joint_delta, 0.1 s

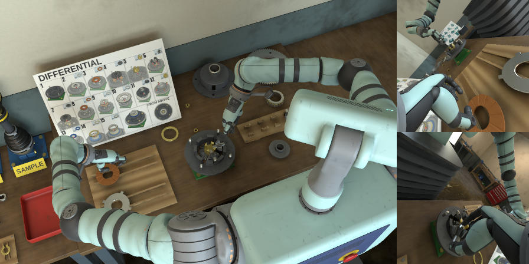R joints 71 38 -71 89 131 -78 -44, 419 -22 141, 0 0 -100, -51 86 0, 24, tips 13 14 104, 12 64 105, 6 38 53. L joints 44 58 -51 56 147 -88 -76, 475 365 40, 0 -9 -100, 0 100 -9, 18, tips 14 -18 91, 14 -61 92, 5 -36 62. Torso joints 302. Base. Camera -156 301 1180, 49 -18 -85, -37 -93 -1

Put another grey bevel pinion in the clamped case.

R521467473547352649691485t501514498i501486497m500500500 L500500500500500500500501t500500500i500500500m500500500 B500500500
